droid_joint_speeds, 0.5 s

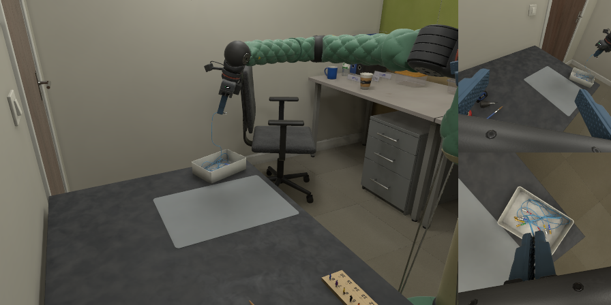R joints 117 104 -113 117 -110 87 53, 533 -734 246, 21 -23 -95, -63 -78 5, 4. L joints 48 35 -22 141 -111 71 15, 583 55 513, 48 -83 -29, -87 -49 -6, 110. Torso joints 714. Camera 1203 325 637, -50 -76 -41, -83 56 -2

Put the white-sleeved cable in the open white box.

[-0.19, -0.22, -0.18, -0.22, -0.03, -0.37, 0.10, 0.95, 0.00, 0.00, 0.00, 0.00, 0.00, 0.00, 0.00, 0.00, -0.002]
